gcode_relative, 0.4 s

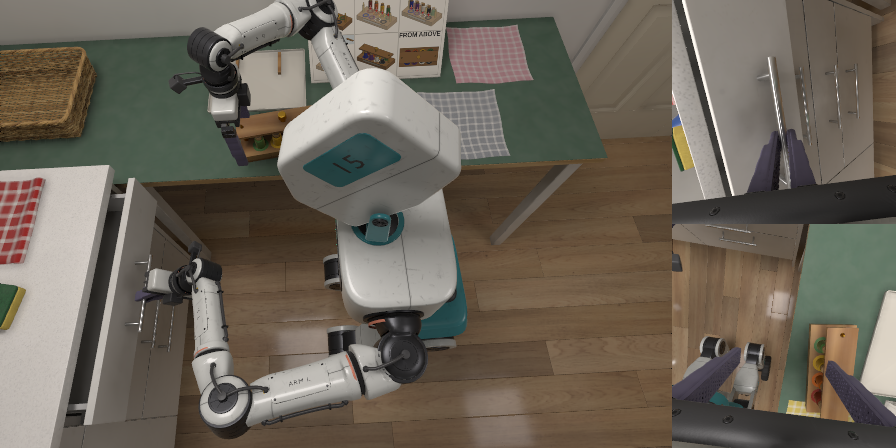R 356 -285 217, 0 0 -100, 0 -100 0, 128. L 650 33 2, 79 0 -61, -61 0 -79, 12. Base. Camera 156 305 1002, -1 -40 -92, -100 6 -2

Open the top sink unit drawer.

T2 G91 G1 X-54.6 Y0.7 Z0.0 A0.0 B0.0 C0.0 S0.0
